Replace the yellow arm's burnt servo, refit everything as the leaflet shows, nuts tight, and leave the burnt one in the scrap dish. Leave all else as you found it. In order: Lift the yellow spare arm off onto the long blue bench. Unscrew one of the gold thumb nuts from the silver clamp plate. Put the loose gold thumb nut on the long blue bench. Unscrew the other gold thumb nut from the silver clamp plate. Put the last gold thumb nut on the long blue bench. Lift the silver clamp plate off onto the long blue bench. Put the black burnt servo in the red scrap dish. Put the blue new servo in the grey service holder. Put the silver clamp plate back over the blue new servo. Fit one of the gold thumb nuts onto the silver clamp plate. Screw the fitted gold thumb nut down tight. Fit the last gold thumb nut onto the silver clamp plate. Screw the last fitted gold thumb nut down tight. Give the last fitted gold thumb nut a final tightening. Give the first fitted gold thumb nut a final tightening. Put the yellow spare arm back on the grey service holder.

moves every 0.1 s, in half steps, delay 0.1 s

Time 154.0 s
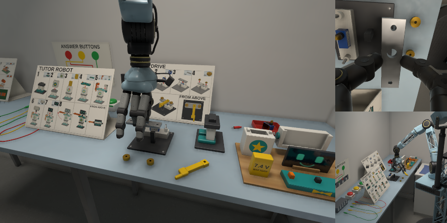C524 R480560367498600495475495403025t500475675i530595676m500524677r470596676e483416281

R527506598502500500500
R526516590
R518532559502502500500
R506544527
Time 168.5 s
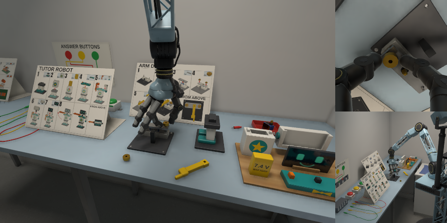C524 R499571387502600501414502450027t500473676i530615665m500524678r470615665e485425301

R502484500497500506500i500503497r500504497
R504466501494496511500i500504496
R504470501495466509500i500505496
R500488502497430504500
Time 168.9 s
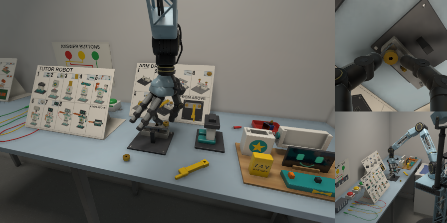C524 R499569387500600500414499449027t500474676i530620661m500524678r470625657e486426299

R500500500498438500500
R500502500500472500500i500501499
hold
R500500500500500500500
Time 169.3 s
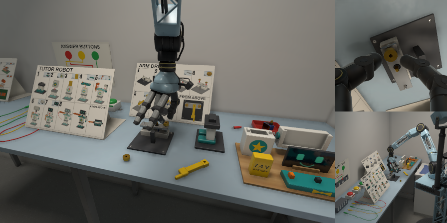C524 R500566387498600497438496421027t500474676i530625657m500524678r470625657e490429297

Rt500501500m500499500
Rt500505500m500495500
R498502498t500505500
R500504498t500505500m500495500
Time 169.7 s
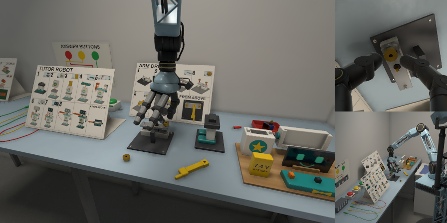C524 R500566387498600497438496421025t500475676i530625657m500523678r470624657e490429297

R500504500t500506498i500498501m500491497
R500514500t500501500i500500499m500499500e508510501
R500526500500502500500t500504499i500501500m500495498e509514505
R500524500500534500500t500510496i500497503m500486494r500496503e496502512
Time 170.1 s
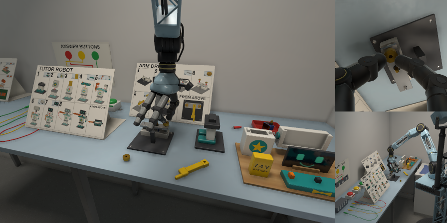C524 R499568387498600497438496421011t500481675i530623658m500515677r470625657e491430297

R500512500500574498500t500501500i500501500m500499500r500500499e478484517
R500512500500596500500t500502499i500497503m500495499r500499501e469478522
R500512500500602500500t500503499i500495504m500493499r500496503e465478524
R500512500500602500500t500503500i500496503m500494500r500494505
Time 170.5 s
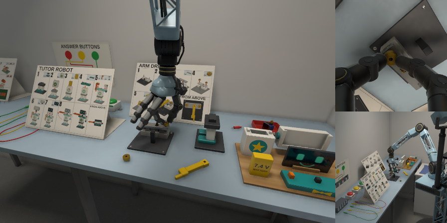C524 R500569387497600498411496455011t500482675i530623658m500516676r470623658e487427300

R500512500500602500500i500496503
R500512500500602500500i500497502r500497502
R500512500500602500500
R500514500500602500500
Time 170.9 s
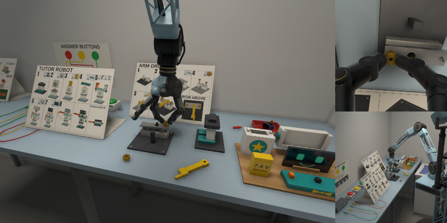C524 R499569387497600501404496528011t500482675i530618663m500516677r470617663e479422305

R500514500500600500500i500499501m500495499r500499501
R500514500500600500500i500498501r500499501
R500514498500602500500i500498502r500498502
R500514500498602500500i500498502r500498502
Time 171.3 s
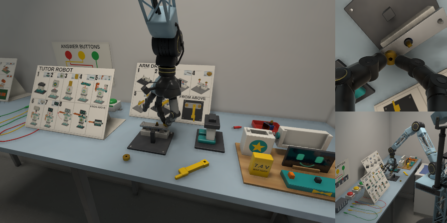C524 R499569387498600503449496586011t500482675i530615664m500516677r470615664e469418310

R500514500498602500500i500498502r500497502
R500514500500602500500r500498501
R500514498500602500500
R500514498498602500500
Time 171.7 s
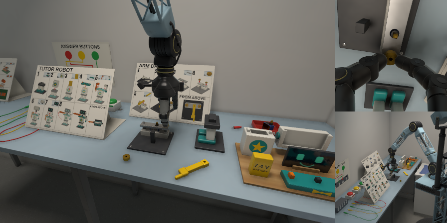C524 R499569387500600504512496599011t500482675i530613666m500516676r470613667e459415317

R500514500498602500500
R500514500500602500500
R500514498500600500500
R498514498498600500500
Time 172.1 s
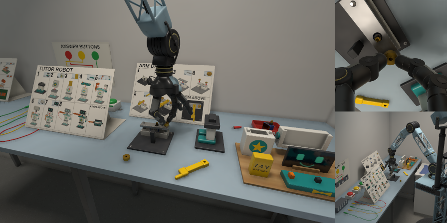C524 R500569387503600503582496557011t500482675i530613667m500516676r470612666e449415324

R498514498498602500500
R498514498498602500500
R498514500498602500500
R498514500500602500500
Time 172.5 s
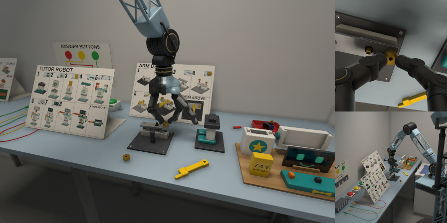C524 R500569387504600500599496486011t500482675i530613667m500516676r470612666e440416332

R498514500500602500500
R498514498500600502500
R498514500498600502500
R498514500498602502500
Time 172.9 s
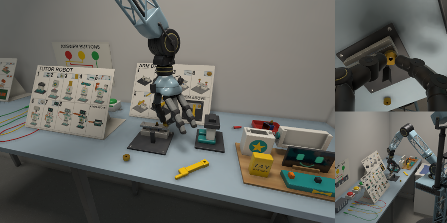C524 R500569387502600498563497422011t500482675i530613667m500516676r470612666e431420339

R496514499498602500500
R496514499500602500500
R498514500500602500500
R498514502500598502500r500499501
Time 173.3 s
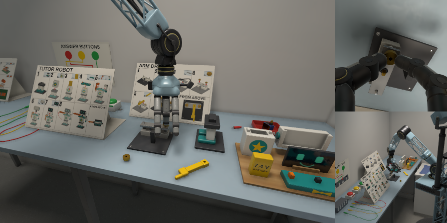C524 R500569387500600497493497400011t500481675i530613667m500515676r470612666e424424346

R498514502498568502500
hold
R498514502500506500500
R498514500500500500500
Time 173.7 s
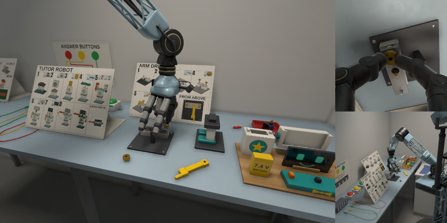C524 R500569387498600497447496416011t500482675i530613667m500516676r470612667e420428350

Rr500499500
R498504502t500502499i500502498m500496499r500502499
R498490502500498500500t500499500i500507494m500500501r500508494
R498488502500466500500t500497500i500511491m500503501r500512491
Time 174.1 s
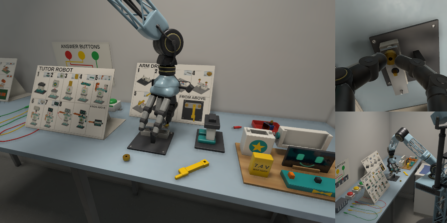C524 R500569387498600497447496416011t500482675i530613666m500515677r470612667e419428350

R498492500500428500500t500497501i500510492m500505502r500510491
R500498500500406500500
R500500500500402500500
R500498500500402500500r500503497
